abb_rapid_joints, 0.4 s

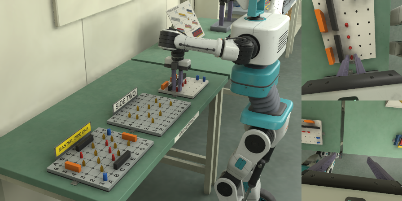R joints -17 109 43 102 114 -109 26, 360 -423 279, 0 0 -100, 0 -100 0, 128. L joints 99 24 -110 102 -85 72 -11, 426 77 17, 0 0 -100, -100 -5 0, 21. Torso joints 372. Base. Camera -422 1834 856, 45 -79 -42, -87 -50 -1
T_ROB_R: MoveAbsJ [-17.5,109.2,43.0,101.9,114.2,-108.7,26.0], vmax, fine, tool0;
T_ROB_R: g_MoveTo 128.0;
T_ROB_L: MoveAbsJ [99.0,24.0,-110.5,102.3,-85.1,71.8,-10.9], vmax, fine, tool0;
T_ROB_L: g_MoveTo 21.5;
Set_torso [371.9];
Set_base [0.0,0.0,0.0];

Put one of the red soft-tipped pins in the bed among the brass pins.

T_ROB_L: MoveAbsJ [99.0,24.1,-110.4,102.3,-85.1,71.8,-11.0], vmax, fine, tool0;
T_ROB_L: g_MoveTo 0.4;
Set_base [-0.2,0.0,0.0];
